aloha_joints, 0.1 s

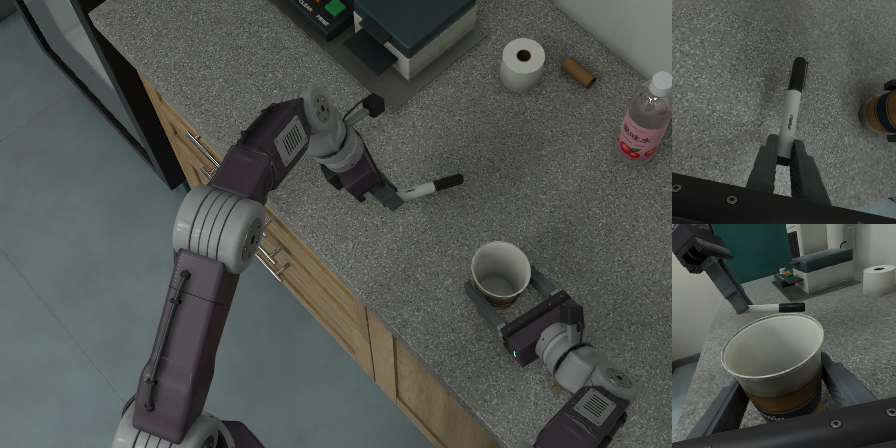R joints -7 74 62 87 64 48, 584 112 60, 16 93 -34, 99 -17 0, 74. L joints 27 49 73 32 56 -62, 555 313 82, 29 -34 -89, -34 -91 24, 16. Torso joints 702. Camera 115 -205 1499, 22 35 -91, 75 -66 -7
[0.474, 0.853, 1.276, 0.555, 0.973, -1.090, 0.14, -0.119, 1.286, 1.080, 1.517, 1.122, 0.840, 0.67, 0.702]

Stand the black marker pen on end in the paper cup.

[0.440, 0.823, 1.207, 0.523, 1.132, -0.769, 0.00, -0.120, 1.286, 1.081, 1.517, 1.122, 0.840, 0.66, 0.702]
